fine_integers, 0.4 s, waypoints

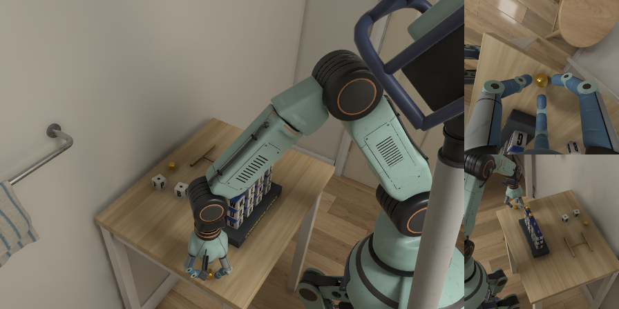R 356 256 37, 0 0 -100, 99 -14 0, 37, tips 0 -26 147, 23 13 147, -23 13 147. Base. Camera 101 727 880, 30 -69 -66, -91 -42 3
35606,25608,3660,-23742,-20545,3,3682,0,-2630,14678,2319,1344,14658,-2271,1292,14685,0,0,0

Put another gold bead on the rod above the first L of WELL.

35626,25478,1864,-23740,-20544,-3,2873,0,-2102,14608,1822,1060,14593,-1821,1042,14585,-1,-1,0
